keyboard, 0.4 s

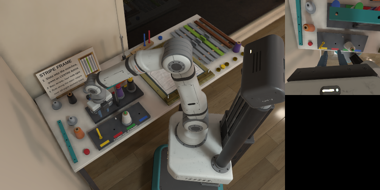R -225 989 599, -1 100 1, 71 0 70, 32. Base. Camera 1998, -3 82 57, 100 4 0

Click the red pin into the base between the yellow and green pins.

> d45 r49 w69 i1 q2 j1
